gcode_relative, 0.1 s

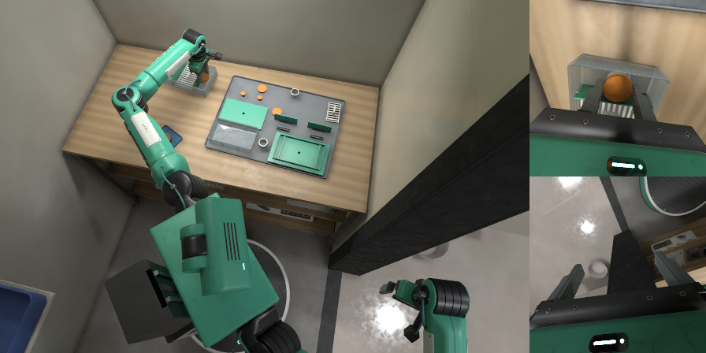R 434 -334 1092, 0 0 -100, -53 85 0, 110. L 375 822 859, 0 -1 -100, -80 -60 0, 43. Base. Camera 111 -166 2014, 19 34 -92, 85 -52 -1

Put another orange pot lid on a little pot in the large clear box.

T2 G91 G1 X-0.1 Y0.1 Z-3.5 A0.0 B0.0 C0.0 S33.4
